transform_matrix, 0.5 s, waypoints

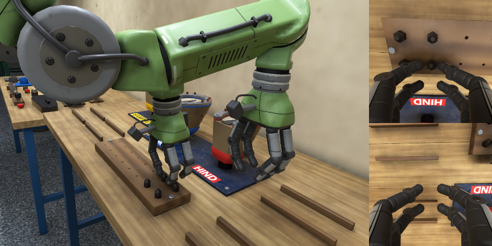R 434 -273 115, 0 0 -100, 0 100 0, 22, tips 18 -19 147, 18 19 147, -18 19 147, -18 -19 147. L 361 -102 42, 11 0 -99, 0 100 0, 22, tips 18 19 147, 18 -19 146, -18 -19 147, -18 19 146. Base. Camera 58 -527 346, 58 74 -33, 80 -60 6
right matrix: -1.000 0.000 -0.002 0.434 0.000 1.000 0.000 -0.273 0.002 0.000 -1.000 0.115; gripper: 0.022; thumb: 0.018 -0.019 0.147; index: 0.018 0.019 0.147; middle: -0.018 0.019 0.147; ring: -0.018 -0.019 0.147
left matrix: -0.994 0.002 0.111 0.361 0.002 1.000 -0.002 -0.102 -0.111 -0.002 -0.994 0.042; gripper: 0.022; thumb: 0.018 0.019 0.147; index: 0.018 -0.019 0.146; middle: -0.018 -0.019 0.147; ring: -0.018 0.019 0.146
base: 0.000 0.000 0.000

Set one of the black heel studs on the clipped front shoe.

right matrix: -1.000 0.000 -0.002 0.434 0.000 1.000 0.000 -0.272 0.002 0.000 -1.000 0.115; ring: -0.018 -0.018 0.146
left matrix: -0.993 0.011 0.119 0.362 0.011 1.000 -0.003 -0.101 -0.119 -0.002 -0.993 0.039; gripper: 0.010; thumb: 0.019 0.013 0.146; index: 0.018 -0.014 0.146; middle: -0.018 -0.013 0.146; ring: -0.018 0.015 0.145
